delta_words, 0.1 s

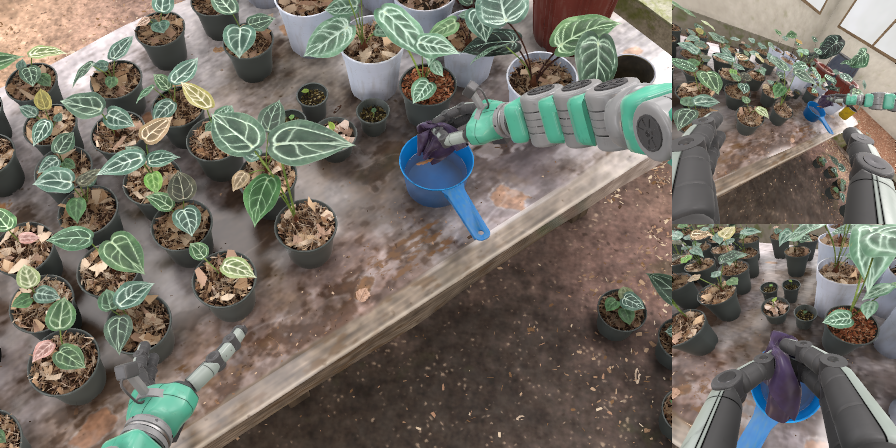R 112 1159 946, -65 61 44, 56 0 83, 0, tips 0 -8 146, 12 3 147, -12 4 147. L -268 985 445, 16 39 91, 92 -39 1, 126, tips 0 75 145, 12 -74 147, -12 -74 147. Camera 1355, -6 84 54, 100 7 0

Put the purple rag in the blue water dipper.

R left 1 down 39 away 2 tipnear 1 tipright 2t500515493i500487494m500490496
